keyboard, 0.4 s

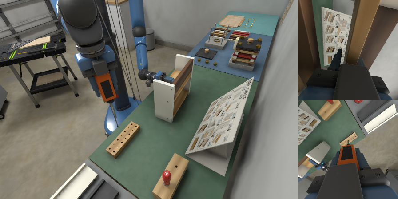R -157 307 373, 0 100 -1, -87 0 -49, 46. L 112 588 713, 84 0 -54, 0 -100 0, 40. Base. Camera 1557, -5 70 71, 100 7 0

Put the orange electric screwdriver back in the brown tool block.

R> a3 f7 w1 q5 x9 L> a12 r1 w9
